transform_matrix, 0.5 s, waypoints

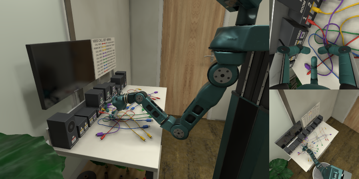R 583 -254 66, 60 -20 -77, -73 26 -63, 24, tips 0 -20 137, 18 10 136, -18 10 136. Base. Camera 465 579 535, -4 -94 -35, -100 5 -1
matrix: -0.330 -0.730 0.598 0.583 -0.944 0.259 -0.205 -0.254 -0.005 -0.632 -0.775 0.066; gripper: 0.024; thumb: 0.000 -0.020 0.137; index: 0.018 0.010 0.136; middle: -0.018 0.010 0.136
base: 0.000 0.000 0.000

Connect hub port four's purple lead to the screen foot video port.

matrix: -0.305 -0.751 0.586 0.576 -0.952 0.241 -0.188 -0.247 0.000 -0.615 -0.789 0.071; gripper: 0.022; thumb: 0.000 -0.019 0.137; index: 0.017 0.010 0.136; middle: -0.017 0.009 0.136
